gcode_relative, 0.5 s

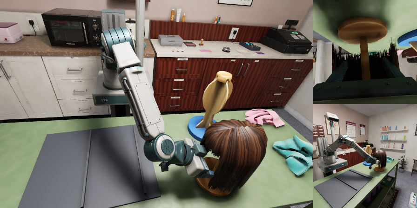R 657 346 920, -2 88 -48, -100 -2 0, 88. Base. Camera 925 72 1389, -78 17 -60, 16 98 8

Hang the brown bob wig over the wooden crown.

G91 G1 X0.0 Y0.2 Z108.3 A0.0 B0.0 C0.0 S110.0
